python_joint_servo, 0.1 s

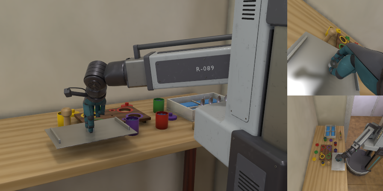R joints -58 81 39 -35 -66 72, 432 447 74, 0 1 -100, 100 -6 0, 21, tips 15 28 122, 24 64 123, 6 65 123, -8 29 70, -16 30 60. Torso joints 713. Base. Camera -598 592 464, 92 -30 -26, -31 -95 2
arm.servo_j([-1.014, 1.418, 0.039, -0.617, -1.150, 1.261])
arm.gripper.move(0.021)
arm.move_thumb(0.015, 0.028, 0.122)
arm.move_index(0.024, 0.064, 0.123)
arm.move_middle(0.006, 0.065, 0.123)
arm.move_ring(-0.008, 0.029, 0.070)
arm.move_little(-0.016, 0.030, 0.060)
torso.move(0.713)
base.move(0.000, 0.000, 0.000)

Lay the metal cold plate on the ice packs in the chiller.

arm.servo_j([-0.971, 1.506, 0.029, -0.588, -1.197, 1.169])
arm.gripper.move(0.007)
arm.move_thumb(0.017, 0.050, 0.115)
arm.move_index(0.022, 0.053, 0.120)
arm.move_middle(0.005, 0.055, 0.119)
arm.move_ring(-0.008, 0.028, 0.066)
arm.move_little(-0.016, 0.031, 0.059)
